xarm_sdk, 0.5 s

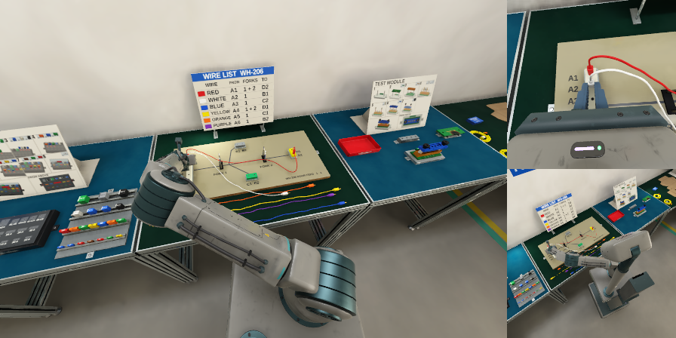R 593 500 911, 65 16 -74, 24 -97 0, 11. Base. Camera 0 153 1604, 62 2 -78, 3 -100 0
arm.set_servo_cartesian([593.1, 499.6, 911.3, -179.8, -41.9, 13.7])
arm.set_gripper_position(84)
base.move(0.0, 0.0, 0.0)

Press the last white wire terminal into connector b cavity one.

arm.set_servo_cartesian([592.5, 499.0, 913.0, -180.0, -42.0, 13.7])
arm.set_gripper_position(200)
